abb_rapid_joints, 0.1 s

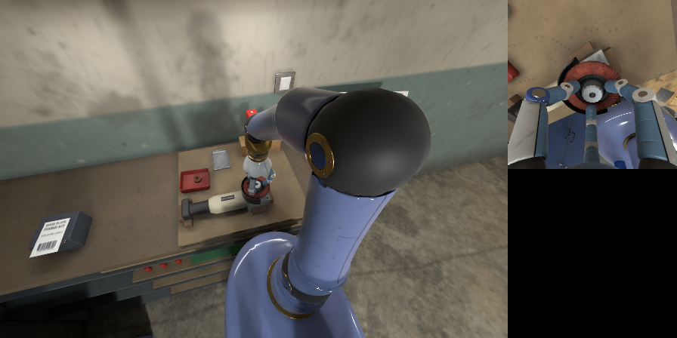R joints -6 3 -2 129 1 49 156, 377 29 135, 0 1 -100, -88 -47 0, 44, tips 0 -30 147, 25 15 147, -27 13 147. Torso joints 579. Base. Head -14 52. Camera 13 132 697, 60 -15 -78, -25 -97 0
MoveAbsJ [-6.4,2.7,-1.8,128.9,1.2,48.5,155.6], vmax, fine, tool0;
g_MoveTo 43.8;
Set_thumb [0.0,-30.0,146.6];
Set_index [25.5,15.1,146.8];
Set_middle [-27.0,13.1,146.6];
Set_torso [579.3];
Set_base [0.0,0.0,0.0];
Set_head [-14.3,51.6];

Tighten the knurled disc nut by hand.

MoveAbsJ [-6.5,0.5,-1.9,127.4,1.1,52.2,155.5], vmax, fine, tool0;
g_MoveTo 52.5;
Set_thumb [0.0,-34.3,147.2];
Set_index [28.1,17.2,146.5];
Set_middle [-30.4,16.1,146.6];
Set_base [0.1,-0.1,0.0];
Set_head [-14.4,51.6];
